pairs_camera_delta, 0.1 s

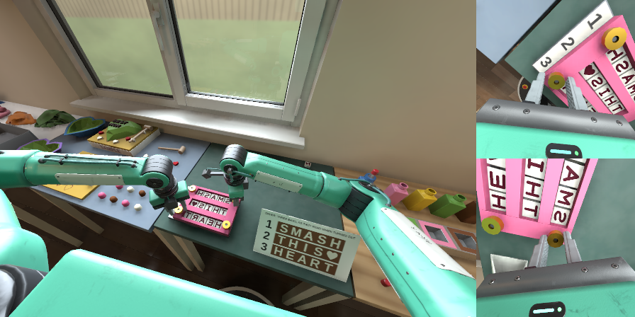R -10 156 607, 1 73 68, -12 -68 73, 26. L -219 186 579, 0 72 69, 93 -26 27, 36. Base. Camera 585, 0 -73 -69

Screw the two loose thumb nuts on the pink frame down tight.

R: position x=-2 y=+2 z=-1 rotation rx=-0.1 ry=-0.3 rz=+0.3 grip=+15 | L: position x=+0 y=+0 z=+0 rotation rx=-0.1 ry=+0.0 rz=-0.1 grip=-20 | base forward=+0 left=+0 turn_left=+0.0
